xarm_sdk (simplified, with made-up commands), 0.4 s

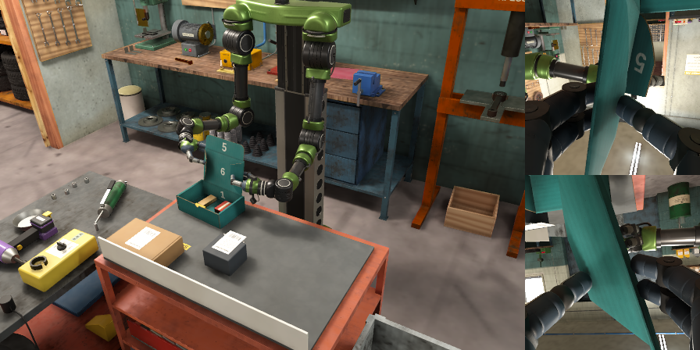R 516 -81 1020, 6 95 -30, -100 7 3, 33, tips 0 -25 144, 12 23 146, -12 26 146. L 515 77 984, -20 -98 -5, 97 -21 14, 3, tips 0 10 144, 12 -9 145, -12 -11 146. Base. Camera 1722 1178 1968, -67 -53 -52, -60 80 -4
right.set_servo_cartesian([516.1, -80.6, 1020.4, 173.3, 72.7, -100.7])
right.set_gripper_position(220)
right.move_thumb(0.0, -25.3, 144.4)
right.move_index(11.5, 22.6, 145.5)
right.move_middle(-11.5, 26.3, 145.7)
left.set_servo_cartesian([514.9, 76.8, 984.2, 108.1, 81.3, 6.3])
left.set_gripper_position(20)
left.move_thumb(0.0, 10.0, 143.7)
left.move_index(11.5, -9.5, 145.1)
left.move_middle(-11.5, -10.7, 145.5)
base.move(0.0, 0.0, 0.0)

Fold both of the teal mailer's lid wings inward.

right.set_servo_cartesian([511.1, -76.8, 1018.2, 173.0, 72.7, -100.7])
right.set_gripper_position(93)
right.move_thumb(0.0, -14.2, 142.1)
right.move_index(11.5, 15.4, 144.4)
right.move_middle(-11.5, 14.1, 144.4)
left.set_servo_cartesian([514.4, 75.9, 983.8, 108.4, 81.4, 6.4])
left.set_gripper_position(0)
left.move_thumb(0.0, -12.2, 132.4)
left.move_index(11.5, 12.3, 133.3)
left.move_middle(-11.5, 14.0, 131.7)
